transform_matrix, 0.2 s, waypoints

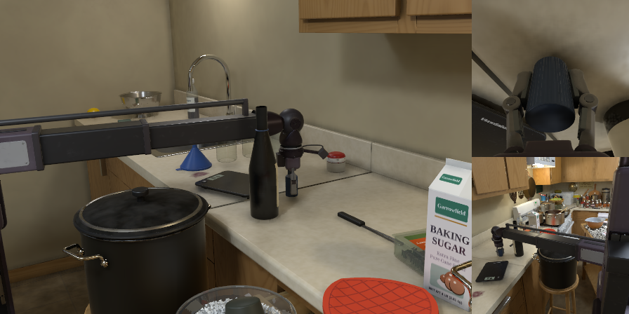R 250 971 948, 0 1 -100, 92 -40 0, 33. Camera 1425 186 1428, -86 44 -26, 47 88 -4
matrix: 0.400 0.916 0.000 0.250 0.916 -0.400 0.007 0.971 0.007 -0.003 -1.000 0.948; gripper: 0.033

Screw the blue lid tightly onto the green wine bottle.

matrix: 0.401 0.916 0.004 0.251 0.916 -0.401 0.011 0.971 0.012 -0.001 -1.000 0.972; gripper: 0.000
